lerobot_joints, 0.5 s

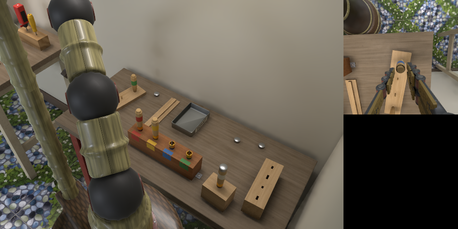R joints -69 39 16 80 0 45 55, 270 633 940, 0 0 -100, -25 97 0, 32. Torso joints 283. Camera -124 -368 1871, 46 53 -72, 76 -65 1
{"j1.pos": -69.2, "j2.pos": 38.9, "j3.pos": 15.8, "j4.pos": 80.0, "j5.pos": 0.0, "j6.pos": 45.2, "j7.pos": 54.9, "grip.pos": 25, "t1.pos": 282.8}

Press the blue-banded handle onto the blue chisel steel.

{"j1.pos": -69.2, "j2.pos": 39.4, "j3.pos": 16.2, "j4.pos": 79.9, "j5.pos": 0.1, "j6.pos": 44.4, "j7.pos": 54.8, "grip.pos": 0, "t1.pos": 282.8}
